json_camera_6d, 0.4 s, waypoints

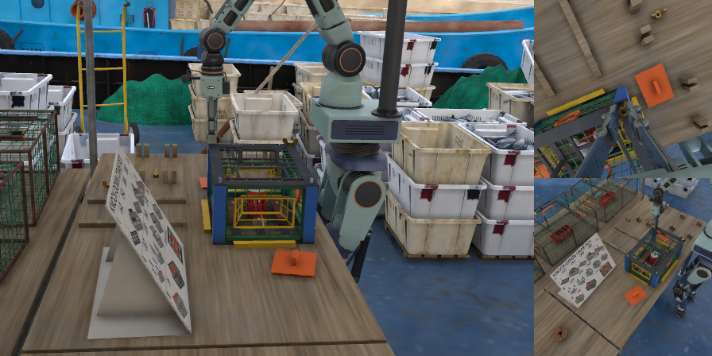R -160 -124 1974, -2 95 31, 1 -31 95, 17. Base. Camera 681, 4 -95 -31
{"arm": {"position": [-0.160, -0.124, 1.974], "rotation": [-1.000, -0.024, 0.004, 0.012, -0.308, 0.951], "gripper": 0.017}, "base": [0.000, 0.000, 0.000]}

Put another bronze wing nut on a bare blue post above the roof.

{"arm": {"position": [-0.160, -0.124, 1.973], "rotation": [-1.000, -0.025, 0.004, 0.012, -0.307, 0.952], "gripper": 0.029}, "base": [0.000, 0.000, 0.000]}
